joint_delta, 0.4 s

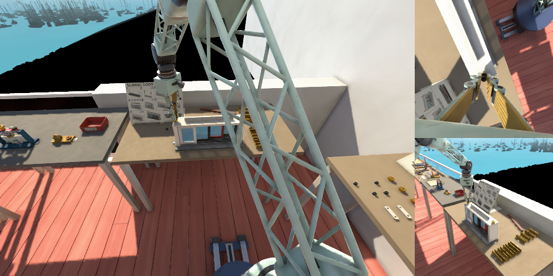R joints -23 44 83 0 53 143, 844 349 231, 0 0 -100, -87 50 0, 15. Torso joints 149. Base. Camera 62 205 782, 72 -5 -69, -7 -100 0

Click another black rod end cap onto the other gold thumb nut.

R500500498500502500513 B500500500
